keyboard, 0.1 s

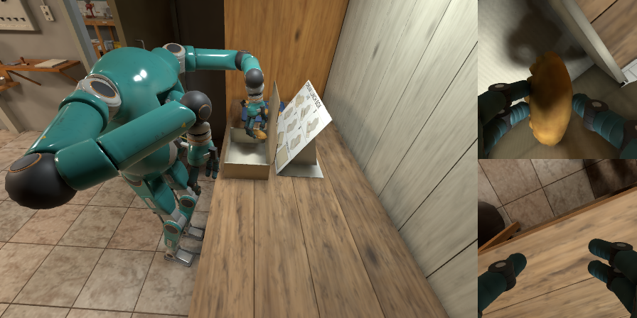R -92 444 447, 1 100 0, 39 0 92, 58, tips 0 -38 145, 12 37 147, -12 37 147. L 93 495 817, 13 99 1, 72 -10 69, 37, tips 0 21 145, 12 -31 146, -12 -33 146. Base. Camera 599, 1 62 78, 100 -2 0

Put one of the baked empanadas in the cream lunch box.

L> a2 f12 w2 x15
